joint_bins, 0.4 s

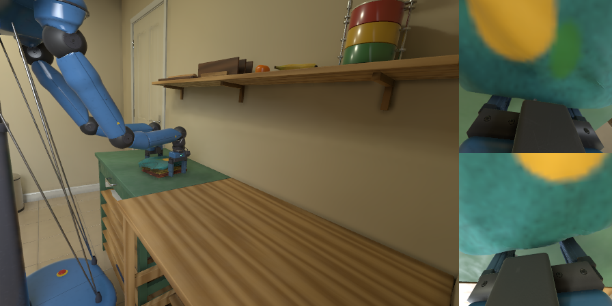R joints -5 23 73 1 -97 -89, 573 -163 18, 0 2 -100, 100 9 0, 82. L joints -19 25 71 1 -96 -67, 557 49 17, -1 -2 -100, -100 -7 1, 76. Torso joints 697. Base. Camera -145 -1106 397, 76 61 -21, 64 -76 8

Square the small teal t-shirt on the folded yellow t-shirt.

129 128 129 128 128 127 222 129 127 130 127 128 128 205 128 128 128 128
